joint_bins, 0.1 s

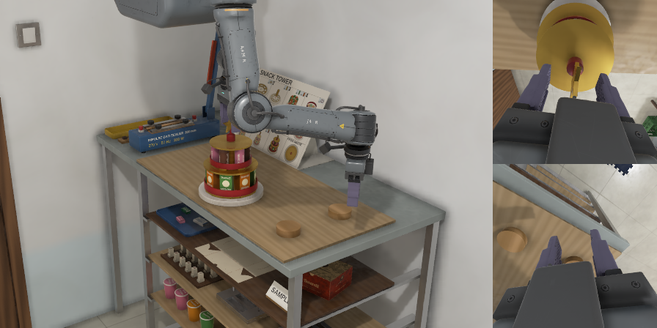R joints -6 13 24 86 -72 -75 96, 333 -398 158, 0 0 -100, -74 -68 0, 45. L joints 89 1 -143 117 -40 -22 -173, 249 80 245, 0 -1 -100, -14 -99 1, 68. Torso joints 786. Base. Camera -851 -1588 935, 53 76 -38, 82 -57 1

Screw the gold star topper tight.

128 128 128 128 128 128 128 122 128 129 129 128 127 128 131 197 128 128 128 128
